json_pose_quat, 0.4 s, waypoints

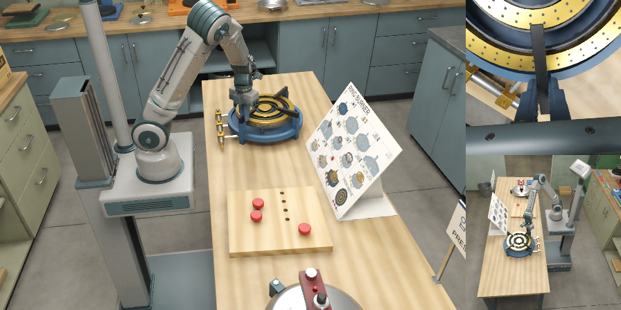R 379 250 118, 0 0 -100, 71 -70 0, 11. Base. Camera 258 -1050 922, 4 80 -60, 99 -9 -5
{"arm": {"position": [0.379, 0.250, 0.118], "rotation": [0.001, -0.922, -0.387, -0.001], "gripper": 0.011}, "base": [0.000, 0.000, 0.000]}

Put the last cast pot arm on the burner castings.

{"arm": {"gripper": 0.025}}
